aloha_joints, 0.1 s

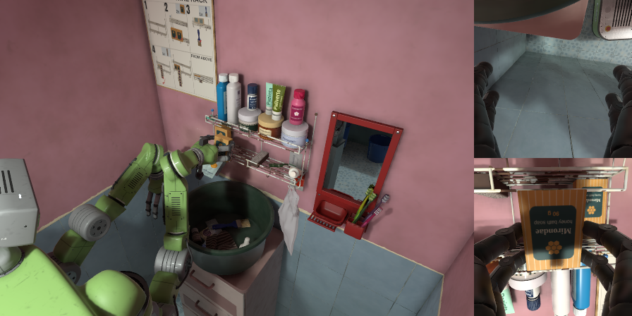R joints -14 28 57 78 15 -108 -49, 688 -129 1497, 96 -9 -26, 10 99 2, 57, tips 18 -36 146, 18 37 146, -18 36 146, -18 -37 146. L joints -10 28 83 5 116 153 121, 595 109 1202, 1 -2 -100, -100 8 -1, 126, tips 18 74 147, 18 -74 147, -18 -74 147, -18 74 147. Torso joints 823. Base. Camera -88 -542 2055, 75 34 -57, 41 -91 -1
[-0.166, 0.493, 1.441, 0.088, 2.029, 2.674, 2.106, 1.00, 0.018, 0.074, 0.147, 0.018, -0.074, 0.147, -0.018, -0.074, 0.147, -0.018, 0.074, 0.147, -0.247, 0.490, 0.994, 1.360, 0.269, -1.879, -0.856, 0.45, 0.018, -0.036, 0.146, 0.018, 0.037, 0.146, -0.018, 0.036, 0.146, -0.018, -0.037, 0.146, 0.823, 0.000, 0.000, 0.000]

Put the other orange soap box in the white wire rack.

[-0.166, 0.492, 1.442, 0.088, 2.028, 2.674, 2.106, 1.00, 0.018, 0.074, 0.147, 0.018, -0.074, 0.147, -0.018, -0.074, 0.147, -0.018, 0.074, 0.147, -0.222, 0.427, 0.867, 1.470, 0.118, -1.521, -1.014, 0.34, 0.018, -0.018, 0.142, 0.018, 0.011, 0.140, -0.018, 0.010, 0.140, -0.018, -0.009, 0.139, 0.823, 0.000, 0.000, 0.000]
